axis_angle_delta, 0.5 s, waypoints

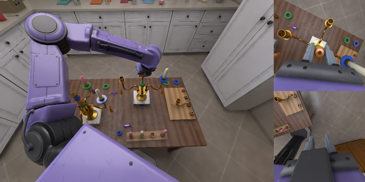R 522 -359 407, 0 0 -100, 39 -92 0, 35. L 531 221 295, 32 30 -90, 70 -71 1, 32. Base. Head 29 54. Camera 114 34 747, 51 28 -81, 48 -88 0

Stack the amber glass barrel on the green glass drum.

right position: 0.0 0.0 0.0
left position: -0.1 0.1 -5.9; rotation: -0.40 0.79 0.46 0.6; gripper: 0.0
base: 0.0 0.0 0.0
head: -0.1 0.0
